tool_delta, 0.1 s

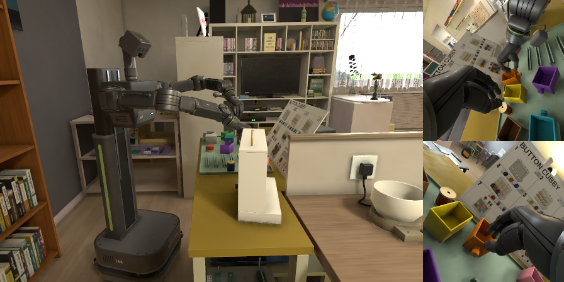R 172 344 1202, 22 97 2, 96 -22 14, 11, tips 13 27 105, 20 51 106, 5 51 105, -8 34 56, -18 33 50. L 132 247 1353, 8 99 -12, -57 15 81, 6, tips 12 -31 104, 20 -48 105, 5 -49 105, -8 -34 55, -18 -33 50. Base. Camera 1200, -1 27 96, 100 2 0

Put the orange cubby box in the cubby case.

R500499505500501499501t500500500i500500500m500500500r500500500l500500500 L500500500500500500499t500500500i500500500m500500500r500500500l500500500 B500500500
